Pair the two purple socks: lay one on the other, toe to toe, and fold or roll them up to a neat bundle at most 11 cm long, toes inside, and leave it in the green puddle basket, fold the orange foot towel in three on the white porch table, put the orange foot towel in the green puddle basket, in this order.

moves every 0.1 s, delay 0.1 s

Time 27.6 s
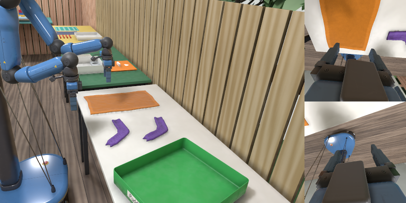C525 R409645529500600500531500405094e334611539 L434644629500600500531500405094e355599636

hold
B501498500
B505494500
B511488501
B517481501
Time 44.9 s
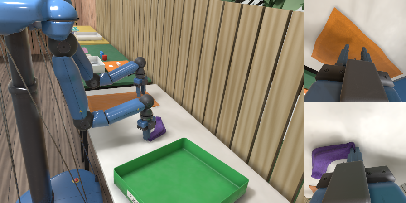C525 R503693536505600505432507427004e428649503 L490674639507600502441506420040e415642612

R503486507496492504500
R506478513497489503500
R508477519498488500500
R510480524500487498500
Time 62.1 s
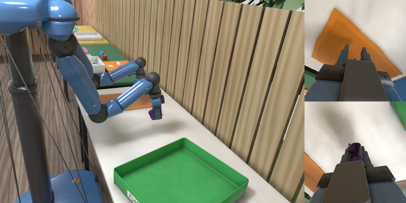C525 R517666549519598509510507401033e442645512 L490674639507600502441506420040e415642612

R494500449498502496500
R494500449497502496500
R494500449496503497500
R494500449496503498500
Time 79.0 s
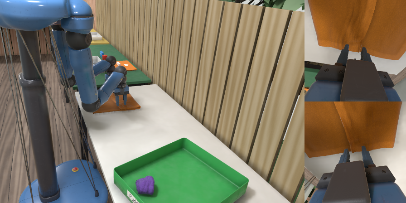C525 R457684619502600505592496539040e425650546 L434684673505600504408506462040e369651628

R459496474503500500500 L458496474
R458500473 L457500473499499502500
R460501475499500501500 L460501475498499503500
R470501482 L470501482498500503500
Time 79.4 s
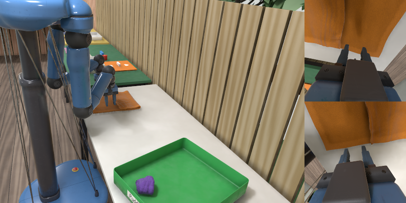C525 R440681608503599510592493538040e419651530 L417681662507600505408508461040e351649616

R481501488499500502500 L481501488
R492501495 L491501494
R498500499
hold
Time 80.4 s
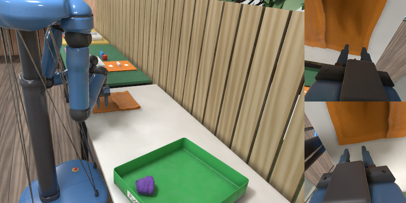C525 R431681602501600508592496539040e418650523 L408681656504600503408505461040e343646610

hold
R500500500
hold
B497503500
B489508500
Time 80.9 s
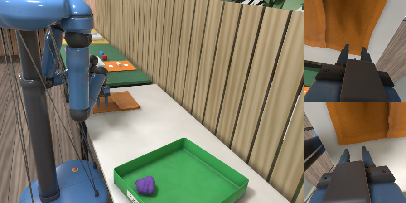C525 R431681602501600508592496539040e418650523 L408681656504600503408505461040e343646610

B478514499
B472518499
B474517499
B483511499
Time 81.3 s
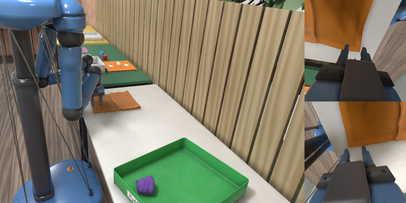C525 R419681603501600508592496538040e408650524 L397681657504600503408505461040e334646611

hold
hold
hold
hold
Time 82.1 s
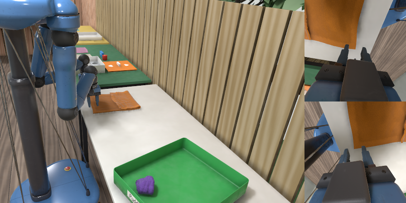C525 R416681603502600508592495538040e403650524 L393681657505600503408505461040e329646611

hold
hold
R499504502499503500500 L500504502499497501500
R499509504498505501500 L501509504499494501500
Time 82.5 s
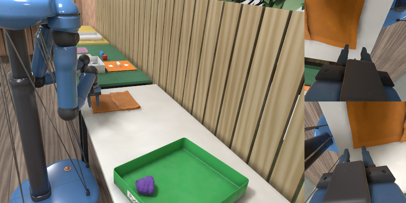C525 R416681603501600508593496538040e403650524 L394681657504600503408505461040e329646611

R501514505497506501500 L503514505499494502500
R502519505496506501500 L503519505498494502500
R501520503496504501500 L502520504498496502500
R500518501497502501500 L501518501
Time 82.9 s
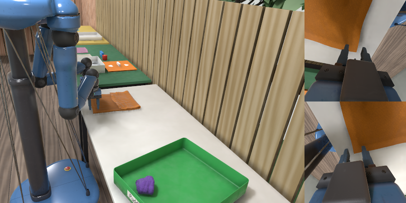C525 R416687605500600504595498530040e403651527 L394687659501600501412502453040e331647612

R499513499498500500500 L500513500
R499507499499500500500 L499508499
R500504499
L499503500
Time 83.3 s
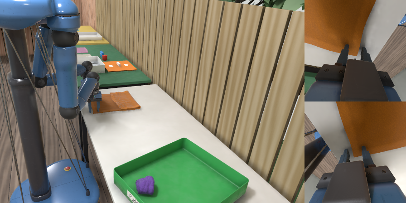C525 R416693605500600501596500529040e403651528 L395693659501600501412501452040e331647612

hold
hold
R499503499499500501461 L499503500499500501460
hold
hold
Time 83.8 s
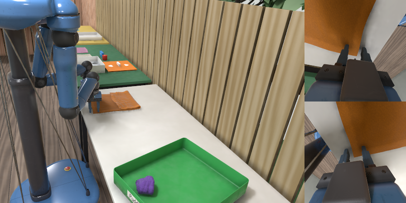C525 R416693605500600501596499529040e403651528 L395693659501600500412501452040e331647612

hold
hold
hold
hold
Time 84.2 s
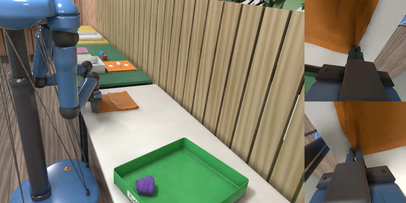C525 R417693605500600501596500529005e404651528 L395693659501600500412501452005e331647612

hold
R500503499 L499502499
R501498499500499500500 L500497500500500501500
R502490500501499500500 L502490500501500500500
R506478502504499499500 L506478502502501498500
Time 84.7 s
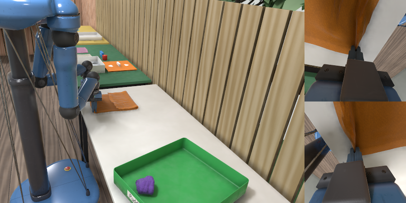C525 R417693605500600501596500529005e403651528 L395693659501600500412501452005e331647612

R511469504506499498500 L510469504503501496500
R517467506508499497500 L517466506504501493500
R523468508509498497500 L523468508505502492500
R529472511508498496500 L528473510505502492500
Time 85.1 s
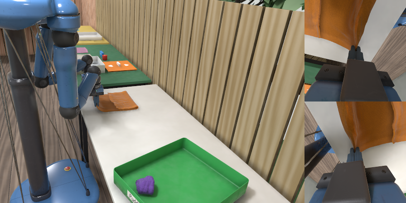C525 R421680607502600510595495530005e403651529 L400680661507600505412509453005e334648615

R533477513507499495500 L532478512505501492500
R535483513506499495500 L535482514504501493500
R537487514504499496500 L536486514503501494500
R538492514501499496500 L537491514502501496500
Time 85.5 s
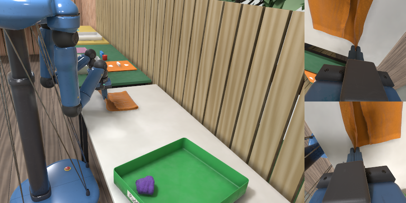C525 R433671612507598520594487531005e405651535 L411671665517598511412520456005e343650622

R538496514 L537497514501502499500
R537501515498499498500 L537501514499502501500
R537505514496499499500 L536505513498501502500
R536509513494499501500 L534510513498501503500
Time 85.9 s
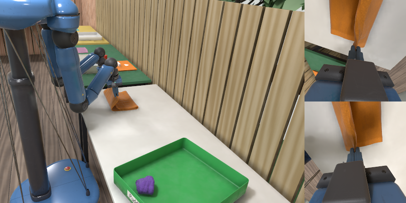C525 R450668618510597521593483532005e412650546 L428668672521597513412524459005e358651631

R533514512492499503500 L532514512497502505500
R530519511491499505500 L530518511496502508500
R527523510491499505500 L527523510495501510500
R521527509492498505500 L521527508495501509500
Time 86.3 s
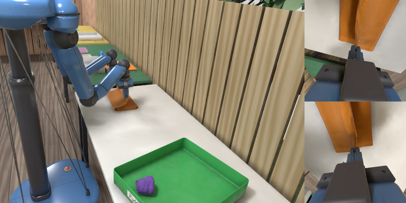C525 R467674625505599509593492536005e422645558 L444674678512599507409513460005e373647639

R515528506494498504500 L515528505496502507500
R509522503 L508522503498502504500
R504514501 L504514501
R501507500 L501507500500500500500
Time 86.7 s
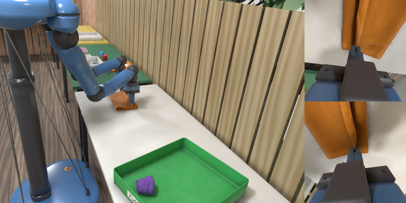C525 R475686628500600500592500538005e428642565 L452686681500600500408500461005e383644644

hold
hold
hold
hold
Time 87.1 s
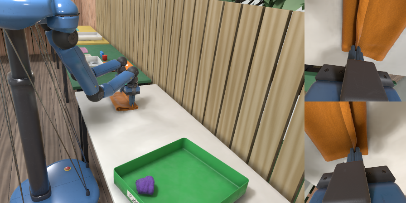C525 R475688628500600500592500538005e428642565 L452688681501600500408501461005e383644644

hold
R499500499 L499500499
hold
R499500499
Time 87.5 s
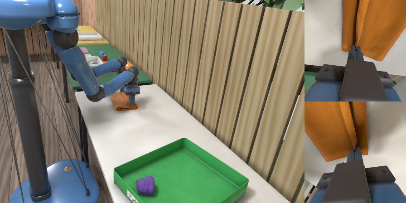C525 R475688628500600500592500538005e428642565 L452688681501600500408501461005e383644644

hold
hold
hold
R501499500500500500540 L501500500500500501540
R501499500500500500540 L501500500500500501540
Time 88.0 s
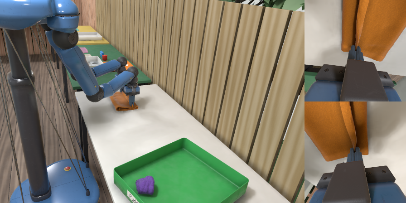C525 R475688628500600500592500538005e428642564 L452688681501600500408501461005e382644644

R502499501500499500540 L502499501500500500540
R504499501500499500540 L503499501500500500540
R504499502500500500540 L504498501500500500536
R504498502500500500527 L505497501
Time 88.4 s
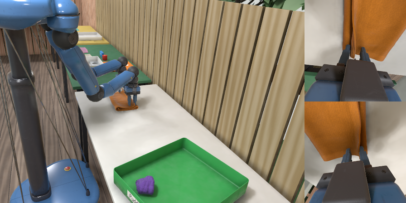C525 R476688628500600500592500539035e428642565 L453688681500600500408500461041e384643644

R505494502 L505494502
R505489502 L505490502
R505481506 L508481499500500498500
R505474510 L510474496501500497500
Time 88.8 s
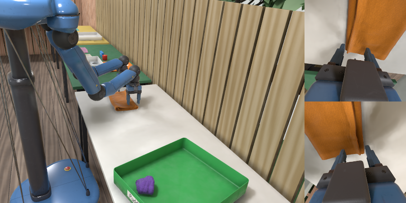C525 R478686629500600500592500539062e430640567 L455686682500600500408500461062e386642645

R502476510 L508477494502500497500
R500484508 L506484494
R500492505 L503492496501500499500
L502498499500500499500
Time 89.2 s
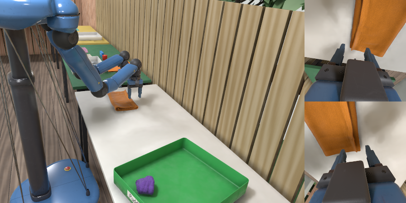C525 R479676633500600500592500539062e433637571 L459676680504600502408504461062e388641645

L500500500
hold
R500501500 L500500500500500500497
R499505499500501500500 L500505499500501501500
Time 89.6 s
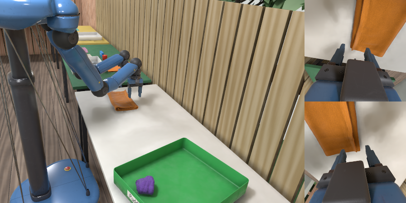C525 R479675634500600500592500539062e433637572 L459675680505600502408505461062e388641645

R498510498500502500500 L500510498500502501500
R498518496500503500500 L500518498499502502500
R498524496500503500500 L500524498498503503500
R498524496 L500524498499503502500
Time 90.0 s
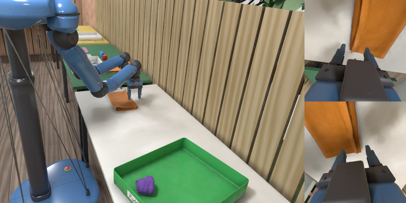C525 R479680633500600500593500537062e432638570 L459680679503600501407503463059e388641645

R498521498500501500500 L500521498500501501500
R499519499 L499519499500500501500
R499516500 L499516500
R500512500 L500512500
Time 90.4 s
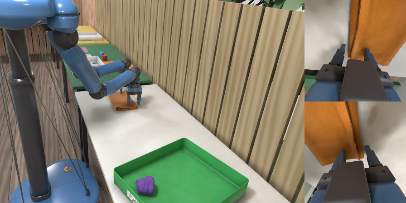C525 R478690632500600500594500535062e431639568 L459690678500600500406500465059e388642644

R500508499 L500508500
hold
R500507500 L500507500
hold
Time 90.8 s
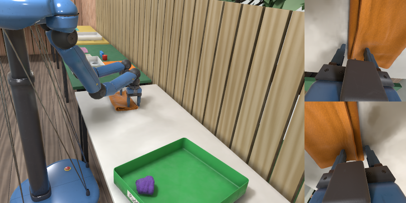C525 R478692632500600500594500535061e431639568 L459692678500600500406500465059e388641644

hold
R500507500500500499460 L500507500500500499460
R500507500500500499460 L500507500500500499460
R500507500500500500460 L500507500500500499460
hold
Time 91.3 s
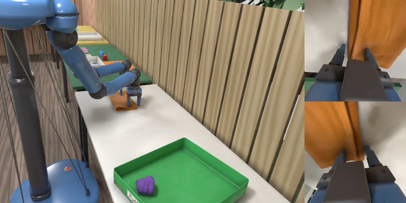C525 R478692632499600500594501535061e431639569 L459692678499600500406499466056e388641644

L501506501500500498460
R502507500500500498490 L502507502500500498490
R503507500500500498490 L502507502500500499490
R501507499500500499490 L501507501500500500492
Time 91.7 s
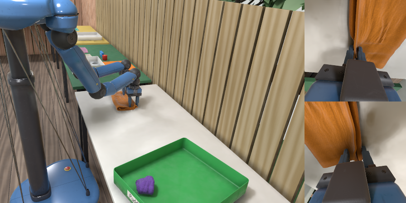C525 R478692632499600500594501535040e431639569 L459692678500600500406500466015e388641644

R501507499500500499490 L501508501500500500493
R502507500500500499490 L501507501500500500493
R502507500500500499490 L500508501500500500493
R502507500500500499490 L500508501500500500494
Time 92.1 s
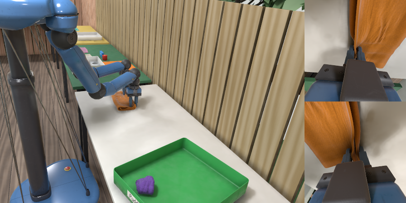C525 R477692632499600500594501535027e431639568 L459692678500600500406500466013e388641644

R501507499499500500490 L500508501500500500494
R501507499499500500490
R502507500500501499490
R502507500500501499490
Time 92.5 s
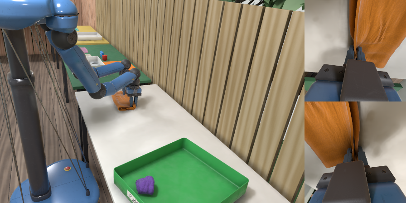C525 R478692632499600500594501535020e431639569 L459692678500600500406501466013e388642644

R501507500499500500490
R501507500499500500490
R502507499500500499492
R502507499500500499492
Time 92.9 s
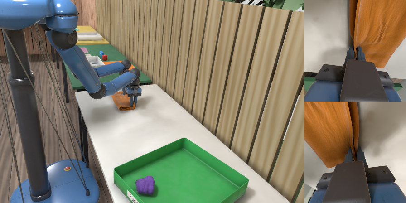C525 R478692632500600500594500534016e431639569 L459692678500600500406500466013e388642644

R501507499500500500492
R501508499499500500493
R501507499499500500493 L500507501
R500504499499500500493 L500505501
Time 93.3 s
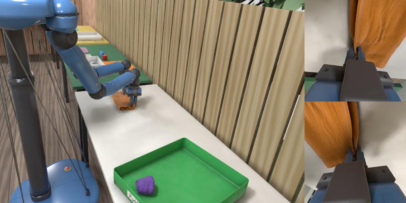C525 R478692632500600501594500534014e431639568 L459692678500600500406500466013e388642644

R499500499 L499501501
R497493498500500500494 L498494500500499500494
R493485496501500499494 L496485499501499499495
R488475495503500498495 L491475498502500496495
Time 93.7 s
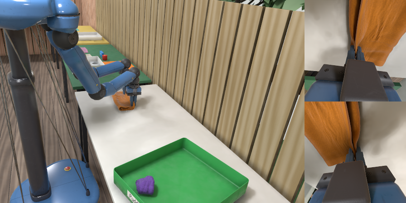C525 R477689632500600501594500534011e430640568 L459689678500600500406500466009e387642644

R485467493505500497500 L487467495503500494500
R483463490507500495500 L485463491504500491500
R484462486508500493500 L485462486504500489500
R487463480510500492500 L487463481504500488500
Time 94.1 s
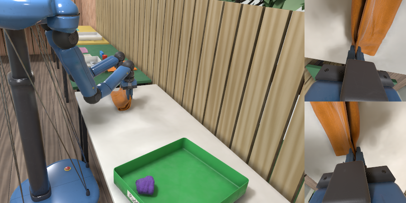C525 R470674628507599510594490534011e425644562 L453674675512599505407513466008e380645641

R490465474511500491500 L491464475504500487500
R496467468510500490500 L495467468503500487500
R502471464508499490500 L499471463501499487500
R507477461505498490500 L503476459499498490500
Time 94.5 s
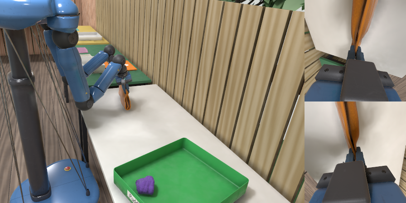C525 R467659616520595526591472531011e417648550 L450659663531595511411533467008e371648634

R512481460502498491500 L507481456497497493500
R517487459499497491500 L510487454495496494500
R521492458496495491500 L511491452494495495500
R523494457493495492500 L512494449492494497500
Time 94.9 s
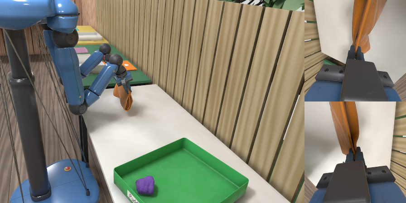C525 R472652600530591529586461534010e411650540 L453652646540591509417540462008e368649630

R524495456492495492500 L513495448491494498500
R524496457491495492500 L513495448491494498500
R524496457491495493500 L513495448490494499500
R524495457490495493500 L513495449490494500500
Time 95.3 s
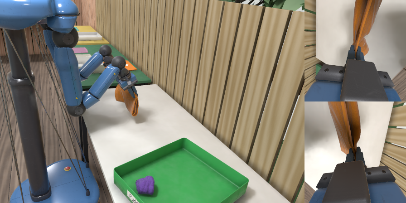C525 R484649579539589521576455547010e410651536 L459649621543590501423537449008e372648626

R524495457490495494500 L514495448490494501500
R524496457490495495500 L513496448490494502500
R524496457490495496500 L513495448491494503500
R524495458490495497500 L513495450492494504500
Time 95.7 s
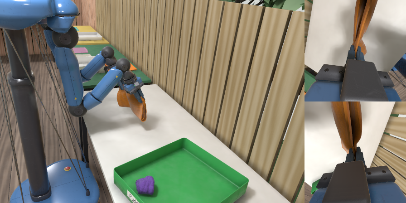C525 R495647559545588512569457559010e412650536 L465647598541591492427528437008e380646620

R522495459490495498500 L512495452492494505500
R519496466492495498500 L510496459494495505500
R516497473494496498500 L507497467496496505500
R511498481495498499500 L504497478497497503500
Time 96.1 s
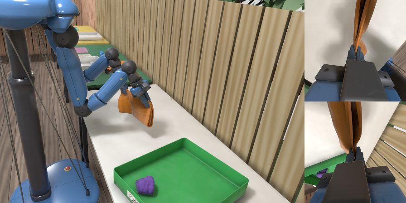C525 R505646543547588505562463568010e419650535 L470646579536592487431517429008e390641612

R506499488496499499500 L502498487498498501500
R503499494 L501499494
hold
R500500500500500499500
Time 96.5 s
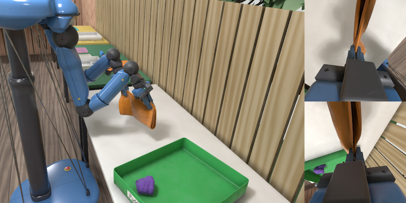C525 R507645539547588503561465571010e422649534 L471645574535593485432514428008e393639608

hold
hold
hold
B500498500
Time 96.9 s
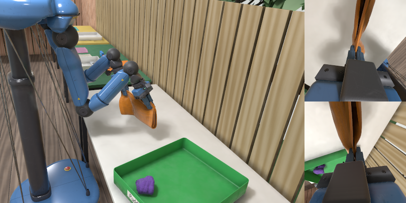C525 R507645539548588503561464571010e422649534 L471645574535593485432514428008e393639608

B500493499
B500486498
B501478497
B502472496
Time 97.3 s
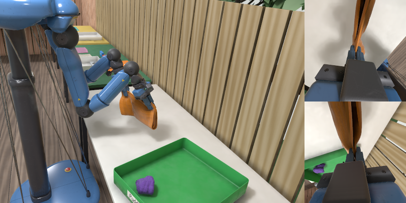C525 R508645535548588503561464571010e423649531 L473645570535592485432514428008e394639606

B502466495
B502461495
B502457494
B502453493
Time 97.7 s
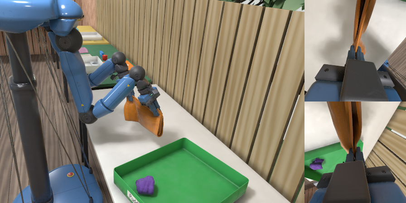C525 R516645521548588502562464570010e430649518 L481645557535593485431514429008e403639593

B502450493
B503447493
B503445492
B503443492
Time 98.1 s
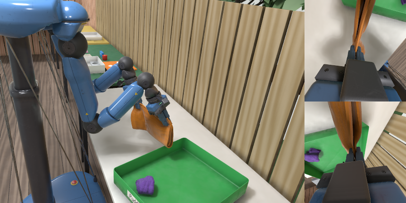C525 R528645496548588501564464568010e441649497 L494645532534593484429514431008e415639573

B502443492
B502443492
B502444492
B503447492
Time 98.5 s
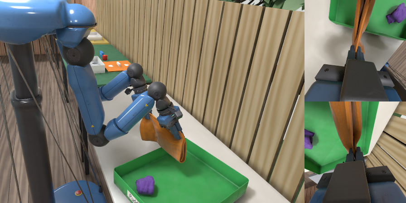C525 R538645473548588500565464567010e452649473 L505645510534593483428514432008e428639550

B503450493
B502453493
B502457494
B502462495
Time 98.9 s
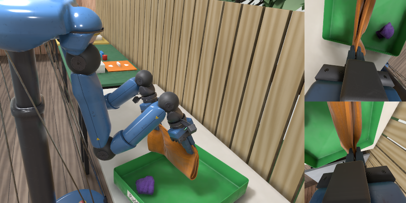C525 R549645446548588499567464565010e462649452 L517645485533593482426514434008e440639529

B502467495
B501472496
B501479497
B501486498
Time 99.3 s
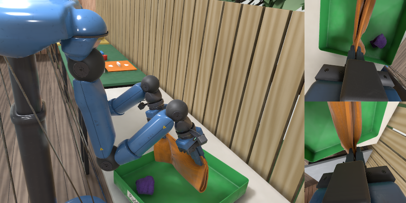C525 R554645433548588499568464564010e469649437 L522645472533593482425514435008e447639515

B501492499
hold
hold
hold
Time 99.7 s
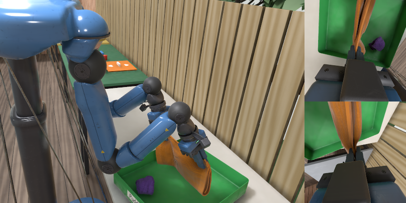C525 R556645429548588498568464564010e470649433 L524645468533593482425514435008e450639511

hold
L500500500500500501500
hold
hold
